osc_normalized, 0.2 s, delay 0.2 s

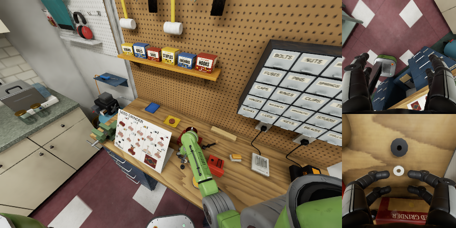R 464 -150 12, 3 -2 -100, 52 85 -1, 34, tips 19 -25 131, 18 24 130, -18 25 130, -18 -25 131. L 180 668 257, 0 0 -100, 99 15 0, 126, tips 18 74 147, 18 -74 147, -18 -74 147, -18 74 147. Base. Head -6 44. Camera 113 -6 804, 71 -7 -70, -10 -99 0

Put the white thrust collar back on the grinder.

[-0.004, -0.001, -0.009, 0.009, -0.008, 0.001, 0.46, 0.000, 0.000, 0.000, 0.000, 0.000, 0.000, 0.000, 0.000, 0.000, 0.000, 0.000, 0.000, 0.000, 0.000, 0.000, 0.000, 0.000, 0.000, -1.00, 0.000, 0.000, 0.000, 0.000, 0.000, 0.000, 0.000, 0.000, 0.000, 0.000, 0.000, 0.000, 0.000, 0.000, 0.000, 0.000, 0.000]
